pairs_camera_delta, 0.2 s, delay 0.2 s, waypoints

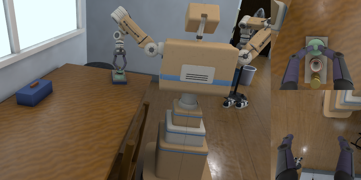R 781 -211 1755, -8 94 34, -99 -11 6, 126, tips 0 -74 146, 0 74 147. L -112 -157 1699, 2 100 1, -98 2 -21, 10, tips 0 13 146, 0 -14 146. Base. Camera 698, 7 -90 -43

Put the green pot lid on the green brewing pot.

R: position x=+0 y=+0 z=+1 rotation rx=+0.5 ry=+0.1 rz=-0.1 index index_x=+0 index_y=+0 index_z=+0 | L: position x=-3 y=+5 z=+6 grip=-10 thumb thumb_x=+0 thumb_y=-4 thumb_z=-2 index index_x=+0 index_y=+6 index_z=-1 | base forward=+0 left=+0 turn_left=+0.0
